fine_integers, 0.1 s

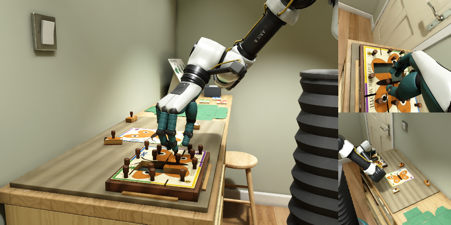R 358 -356 87, 0 0 -100, 97 -24 0, 26, tips 15 27 124, 24 67 126, 6 68 125, -10 41 66, -21 39 60. Base. Camera 902 -29 277, -82 -54 -19, -55 84 1
35787,-35556,8686,-24702,-19400,11,2607,1466,2657,12436,2351,6744,12556,600,6785,12528,-979,4056,6564,-2114,3891,5977,0,0,0

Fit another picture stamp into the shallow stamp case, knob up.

35877,-35502,8672,-24698,-19406,7,2607,1463,2670,12437,2360,6799,12528,597,6855,12538,-982,4043,6498,-2088,3882,5981,-97,-100,-56
